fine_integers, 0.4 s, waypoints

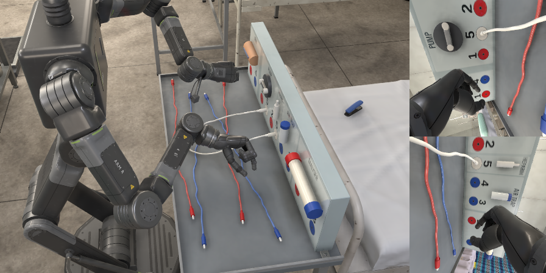R 464 -193 102, 39 -72 -58, 90 43 7, 10, tips 15 29 125, 15 65 125, 6 43 74, -10 41 66, -21 39 59. L 497 283 102, 35 74 -58, -92 39 -6, 10, tips 15 -29 124, 15 -65 125, 7 -43 74, -10 -40 66, -21 -39 60. Base. Camera 221 -1033 1064, 9 72 -69, 99 -14 -1
46436,-19332,10196,12291,18798,-5518,1024,1526,2881,12465,1513,6474,12520,646,4335,7442,-966,4070,6566,-2131,3892,5941,49684,28321,10204,-12763,18539,5860,998,1505,-2914,12424,1519,-6505,12546,658,-4319,7421,-968,-4007,6622,-2112,-3908,5967,0,0,0

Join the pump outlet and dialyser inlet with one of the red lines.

43855,-25873,8007,16434,16274,-7775,1062,1472,2856,12376,1494,6464,12514,638,4305,7402,-973,4112,6544,-2142,3918,5986,48476,33601,8019,-16990,15856,8182,988,1471,-2845,12498,1504,-6479,12542,654,-4320,7431,-973,-3999,6624,-2088,-3911,5971,-5,2,1
